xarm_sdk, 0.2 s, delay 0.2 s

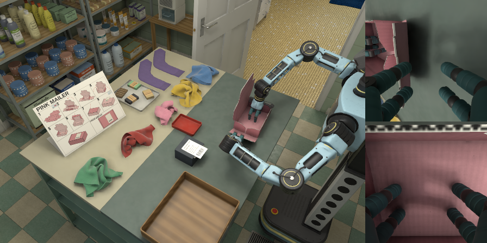R 480 -33 17, 0 0 -100, -5 100 0, 62, tips 18 -38 131, 19 40 131, -19 36 131, -19 -37 131. L 466 275 74, 3 -69 -72, -3 72 -70, 35, tips 19 26 131, 19 -26 131, -19 -26 131, -19 26 131. Base. Camera 211 1220 1233, 36 -58 -73, -84 -54 1
right.set_servo_cartesian([479.7, -33.0, 17.1, 179.9, 0.0, -177.3])
right.set_gripper_position(470)
right.move_thumb(18.4, -38.2, 131.1)
right.move_index(18.6, 39.8, 131.3)
right.move_middle(-18.6, 36.4, 131.1)
right.move_ring(-18.6, -36.7, 130.9)
left.set_servo_cartesian([466.1, 275.4, 73.6, -135.9, -0.3, -177.5])
left.set_gripper_position(267)
left.move_thumb(18.6, 25.6, 131.0)
left.move_index(18.6, -25.7, 130.9)
left.move_middle(-18.6, -25.8, 130.9)
left.move_ring(-18.6, 25.5, 130.9)
base.move(0.0, 0.0, 0.0)

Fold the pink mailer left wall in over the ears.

right.set_servo_cartesian([479.8, -35.0, 7.4, 180.4, -0.1, -177.3])
right.set_gripper_position(346)
right.move_thumb(18.4, -36.2, 132.1)
right.move_index(18.6, 30.7, 131.3)
right.move_middle(-18.6, 38.4, 132.1)
right.move_ring(-18.6, -36.2, 131.2)
left.set_servo_cartesian([470.6, 214.2, 55.4, -118.9, 0.0, -177.4])
left.set_gripper_position(263)
left.move_thumb(18.7, 25.0, 131.2)
left.move_index(18.6, -26.3, 131.7)
left.move_middle(-18.6, -26.4, 131.7)
left.move_ring(-18.6, 26.1, 131.7)
base.move(0.0, 0.1, 0.0)
